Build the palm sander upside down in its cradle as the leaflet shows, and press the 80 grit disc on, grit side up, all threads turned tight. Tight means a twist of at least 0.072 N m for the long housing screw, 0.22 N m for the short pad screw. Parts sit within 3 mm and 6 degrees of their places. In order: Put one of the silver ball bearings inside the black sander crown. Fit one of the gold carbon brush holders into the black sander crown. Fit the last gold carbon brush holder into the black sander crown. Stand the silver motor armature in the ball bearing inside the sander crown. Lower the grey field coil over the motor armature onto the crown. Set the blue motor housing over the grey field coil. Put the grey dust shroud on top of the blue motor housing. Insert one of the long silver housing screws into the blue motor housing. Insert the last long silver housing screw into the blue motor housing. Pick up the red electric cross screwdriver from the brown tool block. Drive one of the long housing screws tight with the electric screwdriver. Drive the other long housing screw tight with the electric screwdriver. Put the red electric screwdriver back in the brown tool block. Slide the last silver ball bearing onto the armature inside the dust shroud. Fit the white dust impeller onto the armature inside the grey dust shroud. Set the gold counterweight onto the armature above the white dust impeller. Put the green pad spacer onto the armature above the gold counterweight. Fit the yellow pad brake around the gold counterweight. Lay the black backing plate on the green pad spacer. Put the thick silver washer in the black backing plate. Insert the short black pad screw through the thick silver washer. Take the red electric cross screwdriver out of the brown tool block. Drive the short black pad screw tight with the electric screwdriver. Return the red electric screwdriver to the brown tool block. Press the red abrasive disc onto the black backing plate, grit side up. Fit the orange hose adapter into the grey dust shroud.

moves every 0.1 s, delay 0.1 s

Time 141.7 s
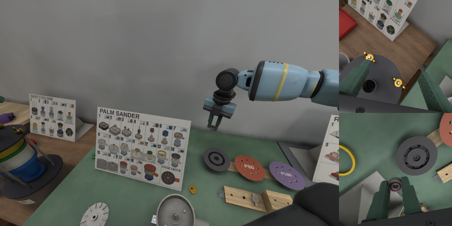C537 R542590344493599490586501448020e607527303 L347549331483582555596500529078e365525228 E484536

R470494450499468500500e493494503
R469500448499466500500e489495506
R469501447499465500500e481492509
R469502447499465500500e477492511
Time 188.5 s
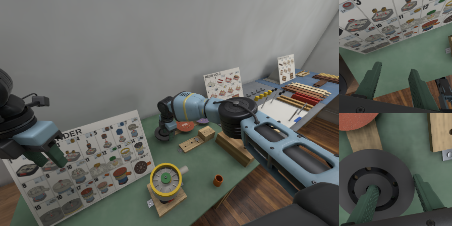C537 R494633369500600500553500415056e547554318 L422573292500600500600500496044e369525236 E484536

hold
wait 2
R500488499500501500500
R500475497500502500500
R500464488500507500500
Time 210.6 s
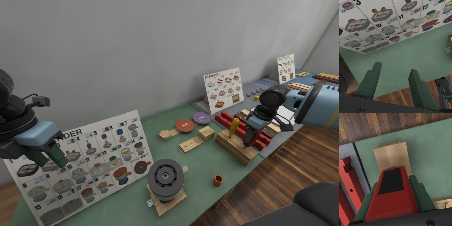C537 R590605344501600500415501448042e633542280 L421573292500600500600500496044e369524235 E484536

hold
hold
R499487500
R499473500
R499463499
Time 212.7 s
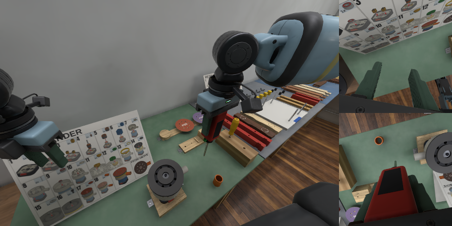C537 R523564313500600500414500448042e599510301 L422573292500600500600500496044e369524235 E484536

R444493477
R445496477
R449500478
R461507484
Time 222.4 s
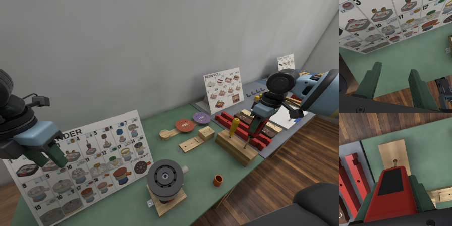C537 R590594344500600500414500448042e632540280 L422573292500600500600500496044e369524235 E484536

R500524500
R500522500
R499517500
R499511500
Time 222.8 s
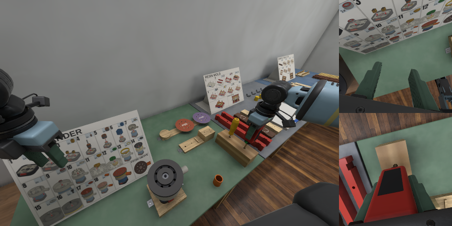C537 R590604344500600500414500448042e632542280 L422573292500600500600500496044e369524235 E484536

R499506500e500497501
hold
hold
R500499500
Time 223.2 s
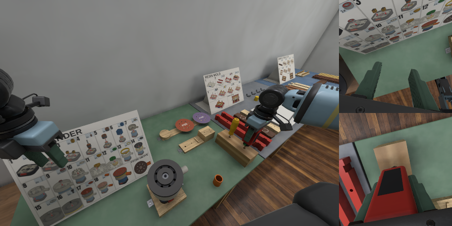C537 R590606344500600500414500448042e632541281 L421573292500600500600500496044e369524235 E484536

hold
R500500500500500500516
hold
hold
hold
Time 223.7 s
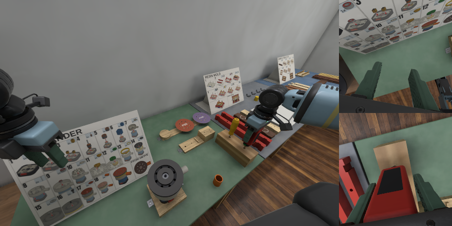C537 R590606344500600500414500448058e632541281 L422573292500600500600500496044e369524235 E484536

R500493500
R500480500
R500468500
R500462500
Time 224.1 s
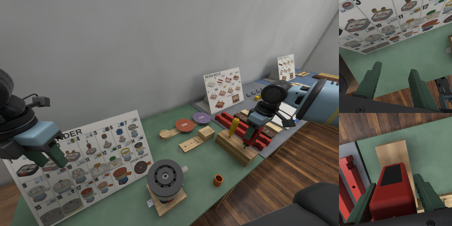C537 R590598344500600500414500448058e632540280 L422573292500600500600500496044e369524235 E484536

R500460500
R499459500
R495465502501497499497
R485474506503493496500e491484509
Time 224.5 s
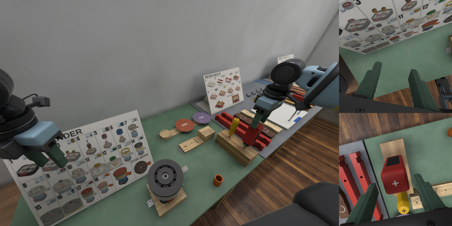C537 R589580345500600500415501447055e631537281 L421573292500600500600500496044e369524236 E484536

R473490511505488493493
R463508515508482490500
R456524518511477488491
R453530520514473487500
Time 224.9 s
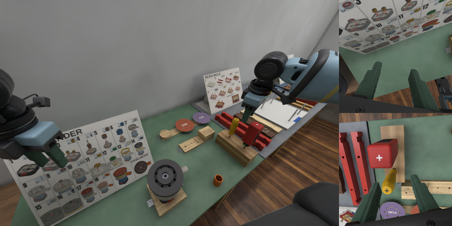C537 R574583351513598514433519428039e623531290 L421574292500600500600500496044e369524236 E484536

R452532521517471488490e475496525
R450532522519469489500e475498525
R449532523521468492491e476506522 Le500500500
R449533523522468495500e480512519
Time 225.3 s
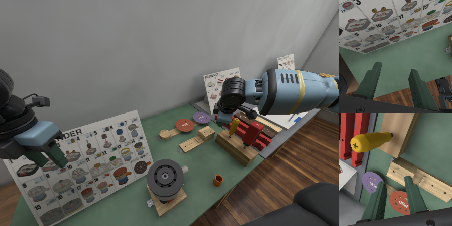C537 R552596360514587547475549417020e612530301 L422573292500600500600500496044e369524235 E484536

R452536523521469497500
R456539525521471499500
R463544527519474502500
R470547528516477503500
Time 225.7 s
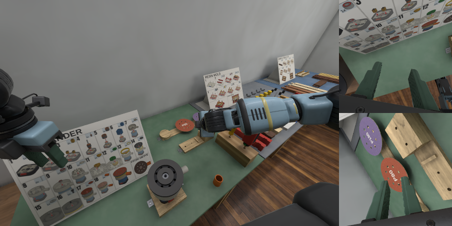C537 R533613371490568572510573433020e604541308 L422573292500600500600500496044e369524235 E484536

R480543525511483503500e487532508
R489535519
R496522512502498501500
R500510505
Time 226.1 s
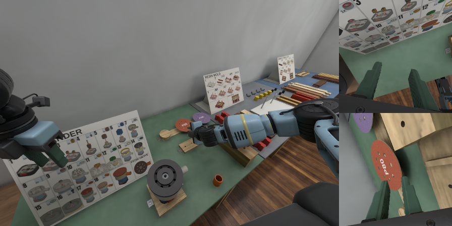C537 R526629379477560576517580442020e598552311 L421574292500600500600500496044e369524235 E484536

hold
hold
hold
R501505506
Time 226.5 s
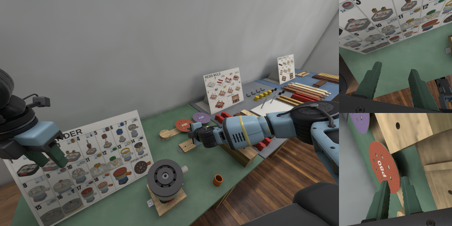C537 R526629379476560576517580442020e598553312 L421574292500600500600500496044e369524236 E484536

R501509511
R500511514
R498511514
R497510512
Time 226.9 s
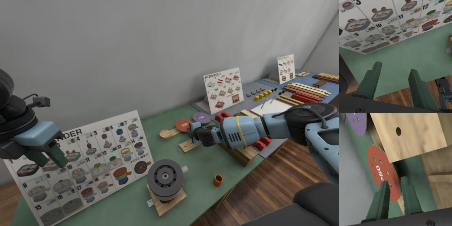C537 R526634385477560576517580442020e594556313 L421574292500600500600500496044e369524235 E484536

R497506509
R499499505
R500491502
R500488500
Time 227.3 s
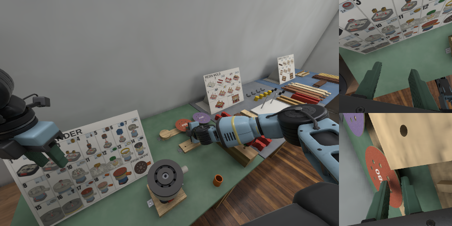C537 R525634387476560576517580442020e593556313 L421574292500600500600500496044e369524235 E484536

R500490500500500499480
R500494500
R500498500500500500500
hold
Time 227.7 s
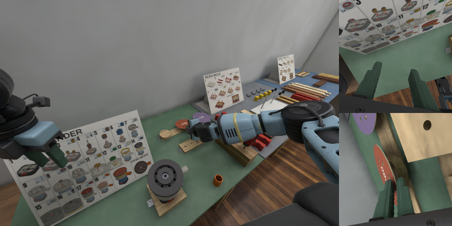C537 R525630388477559577517581443006e594554314 L421574292500600500600500496044e369524236 E484536

hold
hold
R501493499e500489501 L513495502500495500503
R501483499 L528491504500488500514
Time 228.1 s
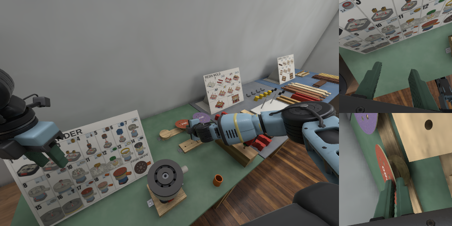C537 R525628388477558578517581444005e594553313 L424573292500600500600500499047e370523237 E484536

R501478498 L543494505500477500500
R501477495498499500500 L552501505500467500511
R500475485499495500500 L553504505500463500500
R497472473502490501500 L550505504500461500511e535481528
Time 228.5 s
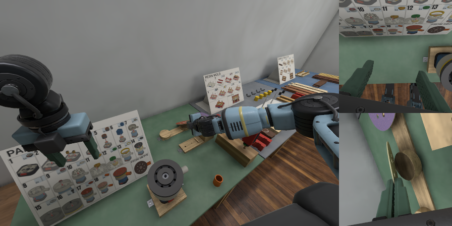C537 R525617385474559577519581444001e598546311 L444572294500600500591500542069e381517250 E484536

R493472458505481503500 L548505504500460500500e536481525
R491473447507473504500 L548505504500460500505
R490473442508468506500 L549505505500460500500
R489474440508464508500 L550506505500461500500
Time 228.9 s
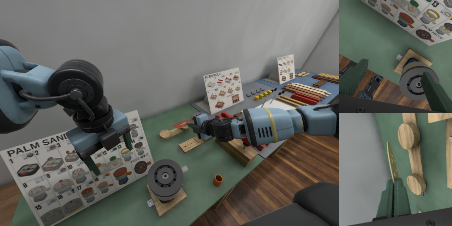C537 R522605364444549567531587462001e616544300 L466575297500600500551500586085e398510261 E484536

R489474440507463510500 L552509505500463500500
R490474440506463511500 L552513506500466500500
R492475439505463512500 L540517504500478500500
R494475437503463512500 L524519502501491500500
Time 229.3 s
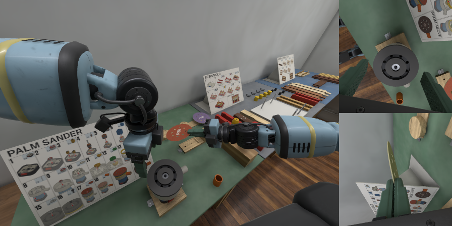C537 R518594337410532530530595488001e629549285 L486580299500600499507501600085e417508270 E484536

R495477437502466511500 L510513501
R495482439501469510500 L502504501500499499500
R497496447500475508500
R499510459499482506500 L499500500500500500500
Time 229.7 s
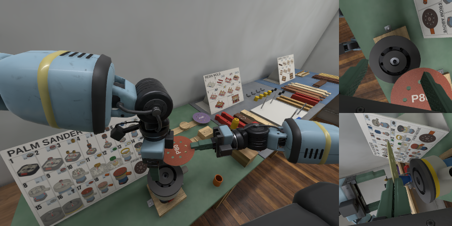C537 R517587312402518488518598501001e632551281 L489584300500600500504500600085e420509271 E484536

R499520475499490504500
R499524489
R500516496
hold
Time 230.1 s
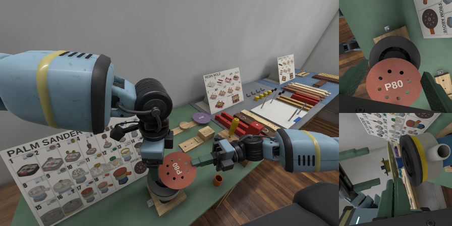C537 R516595305403514479514599502001e631554283 L489584299500600500504500600085e420509271 E484536

hold
R493503500500499500500
R485506500500498500500
R482508500
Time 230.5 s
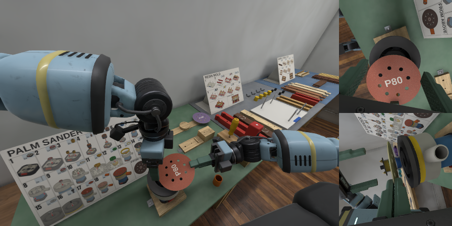C537 R513596305404514478514599502001e628555286 L489584300500600500504500600085e420509271 E484536

R482508499500499500500
R485507498500499500500
R489506498
R495504499
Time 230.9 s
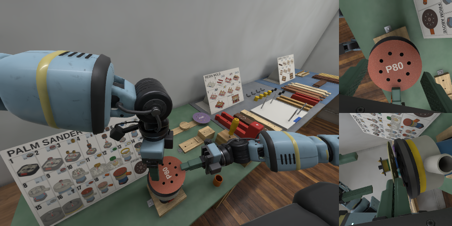C537 R507599304404514476514599502001e624558291 L489584299500600500504500600085e420509271 E484536

hold
R500500500
hold
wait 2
R500501499500500500510
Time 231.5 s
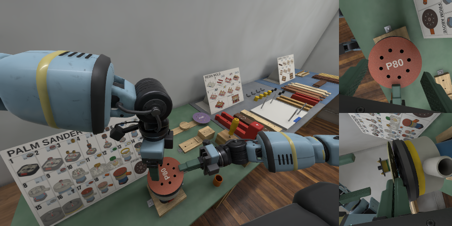C537 R506600304404514476514599502001e624558291 L489584299500600500504500600085e420509271 E484536

R500501499500500500508
R500500500
hold
R499500500500500498503
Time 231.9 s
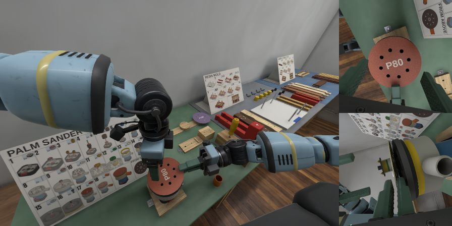C537 R506600304404514476514599502008e624559291 L489584299500600500504500600085e420509271 E484536

R499499500501500493500
R500498500503499487500e498476506
R500499500504499484500
R500501500504500483500
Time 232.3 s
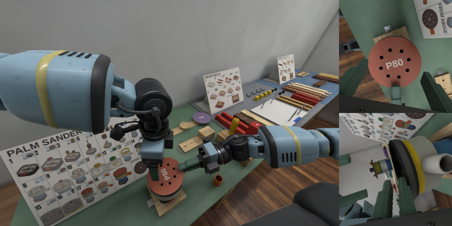C537 R506599303408531476530595506011e623550293 L489584299500600500504500600085e420509271 E484536

R501501500504500483500
R503501501504500485500e491466507
R504500502503500491500e496481502
R505500502e503498497
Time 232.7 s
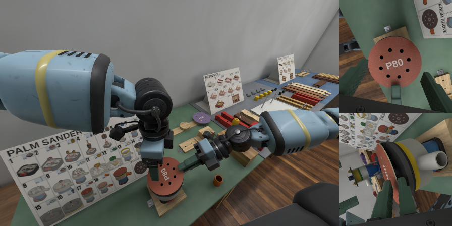C537 R507600304416550479549586512011e620537296 L489583299500600500504500600085e420509271 E484536

R507501502e507506494
R508502502e508507493
R509502502e509506492
R510501502e507507492
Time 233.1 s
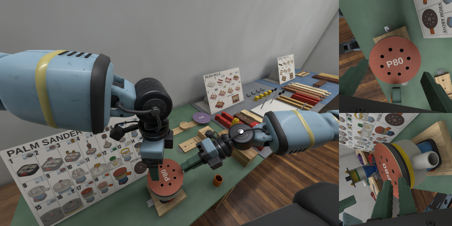C537 R510600305416550479549586511011e623540293 L489584299500600500504500600085e420509271 E484536

R507500501e505505494
hold
hold
hold
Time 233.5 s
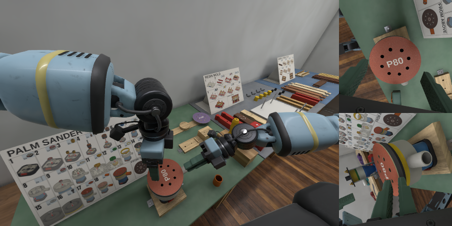C537 R512601305416550479549586512011e624542292 L489584299500600500504500600085e420509271 E484536

L505511500
L510523501
L512531501
L511533501
